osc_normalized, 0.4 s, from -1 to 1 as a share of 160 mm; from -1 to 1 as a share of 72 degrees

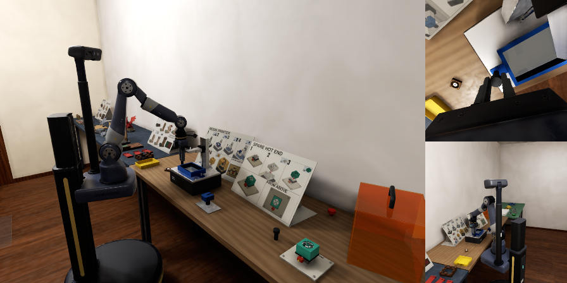R 454 -26 143, 0 0 -100, 15 -99 0, 24. Base. Camera 216 -1460 649, 28 92 -27, 96 -29 -1

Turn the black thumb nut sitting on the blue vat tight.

[0.002, -0.002, -0.001, 0.000, 0.001, -0.002, 0.34, 0.000, 0.000, 0.000]
